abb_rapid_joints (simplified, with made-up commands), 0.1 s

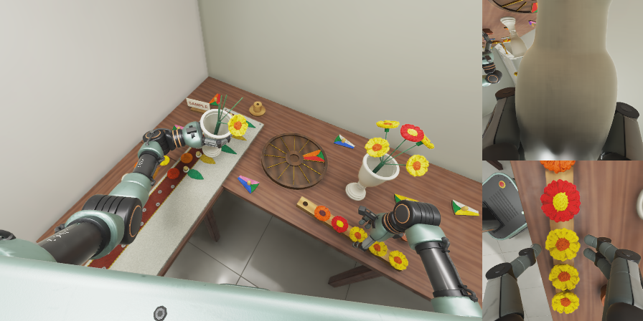R joints -10 28 94 35 -80 31, 380 -364 48, 7 12 -99, 87 -49 0, 66, tips 0 -42 146, 12 41 147, -12 41 146. L joints 28 9 43 -76 75 -33, 629 113 238, 39 -92 1, 89 38 25, 43, tips 0 35 143, 12 -22 143, -12 -29 145. Torso joints 854. Base. Camera 124 8 823, 54 6 -84, 12 -99 0
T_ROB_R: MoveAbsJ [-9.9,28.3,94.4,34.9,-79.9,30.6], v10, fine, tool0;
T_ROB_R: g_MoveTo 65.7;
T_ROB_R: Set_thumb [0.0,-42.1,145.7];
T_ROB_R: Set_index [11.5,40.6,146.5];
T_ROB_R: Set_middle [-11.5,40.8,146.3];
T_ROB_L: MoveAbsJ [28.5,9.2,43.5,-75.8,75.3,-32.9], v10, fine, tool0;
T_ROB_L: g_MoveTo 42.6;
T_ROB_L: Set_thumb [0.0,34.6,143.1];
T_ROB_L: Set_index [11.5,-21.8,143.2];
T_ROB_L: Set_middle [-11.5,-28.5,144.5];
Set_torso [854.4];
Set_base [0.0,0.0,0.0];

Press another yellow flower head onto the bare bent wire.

T_ROB_R: MoveAbsJ [-9.4,27.1,92.5,33.9,-78.8,29.5], v80, fine, tool0;
T_ROB_R: g_MoveTo 66.0;
T_ROB_R: Set_thumb [0.0,-41.5,145.0];
T_ROB_R: Set_index [11.5,41.1,145.8];
T_ROB_R: Set_middle [-11.5,40.4,146.4];
T_ROB_L: MoveAbsJ [28.3,9.2,43.9,-76.1,75.1,-32.6], v20, fine, tool0;
T_ROB_L: g_MoveTo 27.5;
T_ROB_L: Set_thumb [0.0,2.9,133.7];
T_ROB_L: Set_index [11.5,-5.7,139.0];
T_ROB_L: Set_middle [-11.5,-2.6,136.6];
